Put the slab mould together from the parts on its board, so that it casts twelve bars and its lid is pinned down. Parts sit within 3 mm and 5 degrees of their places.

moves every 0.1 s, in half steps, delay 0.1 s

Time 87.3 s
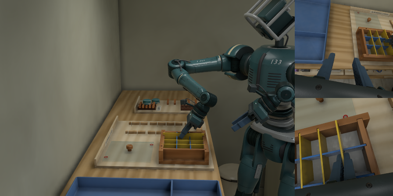C515 R536657649445583504509501600004e536590711 L577618568427566520526499597040e685611548

R500516502
R500514500
R500508500
hold
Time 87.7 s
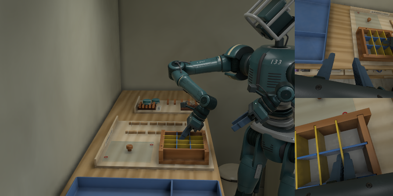C515 R536660649445583504509501600004e536592711 L577618568427566520526499597040e685611548

hold
R500500500
R500500500500500500512
hold
hold
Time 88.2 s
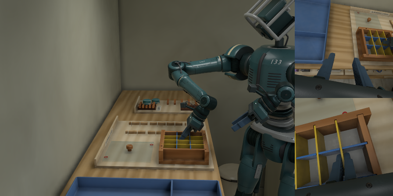C515 R536660649445583504509501600014e536592711 L577618568427566520526499597040e685611548

hold
R500496500500500500540
R498474500500500500540e498480500
R492452498500500500534
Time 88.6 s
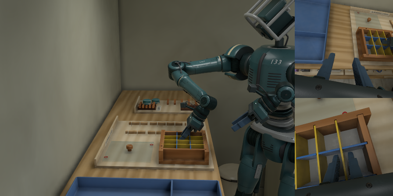C515 R536660649445583504509501600029e536590711 L577618568427566520526499597040e685611548

R460448494
R426458490
R404474489500502502500
R397488487
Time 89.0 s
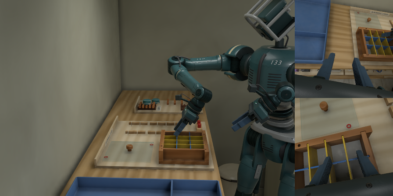C515 R525650647445583504509501600058e536584715 L577618569427566520526499597040e685611548

R395496487500502502500e500492500
R395502487e500496492
R395508487500502502500e501502486
R397516487
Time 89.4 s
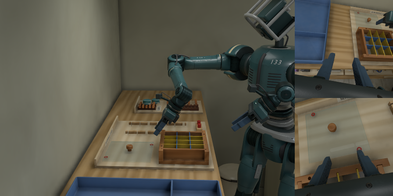C515 R502649645444583505511501599058e536584714 L577618569427566520526499597040e685611548

R399520487500500502500
R401524487500500502500
R423530488500500502500
R450534491500500502500
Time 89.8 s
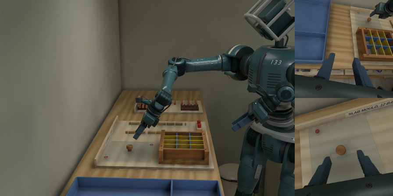C515 R482653643443582506512501599058e536587708 L577618569427566520526499597040e685611548

R476524495
R492508498500500502500
hold
hold
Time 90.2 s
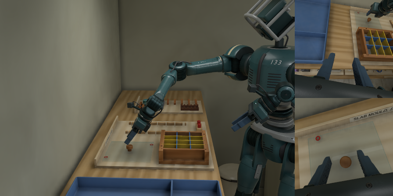C515 R475657642443582506512501599058e537590704 L577618568427566520526499597040e685611548

hold
hold
R502524500
R502544500
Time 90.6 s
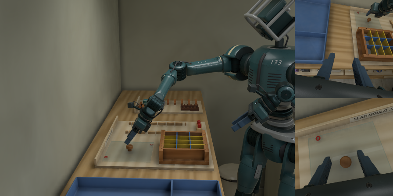C515 R475657642442582506512501599058e537590704 L577618569427566520526499597040e685611548

R500548500
R500540500
R500524498
hold
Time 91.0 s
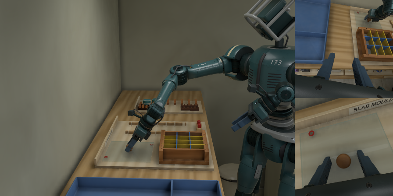C515 R475668642443582506512501599058e538596701 L577618569427566520526499597040e685611548

hold
R502498500500500500460
R500498500500500500460
R500500500500500500460
